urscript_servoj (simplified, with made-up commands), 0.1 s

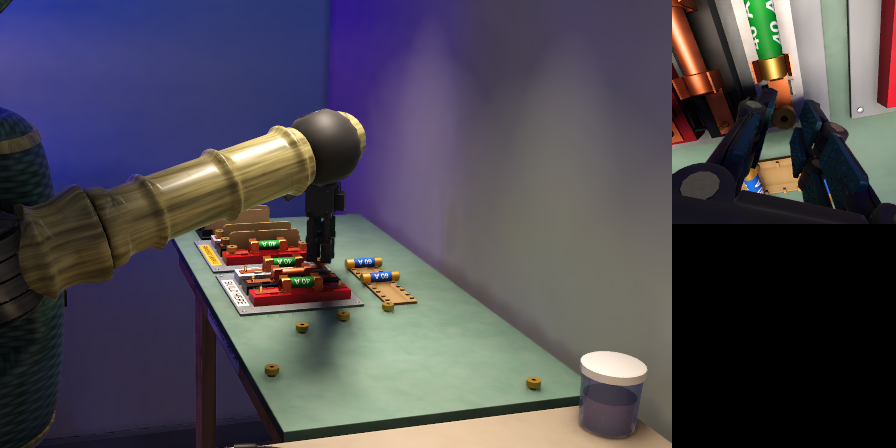R joints 104 -6 73 67 -70 -80 -76, 772 295 60, 0 -1 -100, 58 82 0, 26. Torso joints 562. Base. Camera -19 -1398 621, 42 87 -26, 90 -43 3
servoj([1.8211, -0.1010, 1.2783, 1.1754, -1.2187, -1.3900, -1.3184])
rq_move(196)
set_torso([0.562])
set_base([0.000, 0.000, 0.0000])

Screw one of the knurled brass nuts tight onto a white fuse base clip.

servoj([1.7983, -0.0948, 1.3095, 1.1781, -1.2567, -1.4055, -1.7617])
set_torso([0.563])
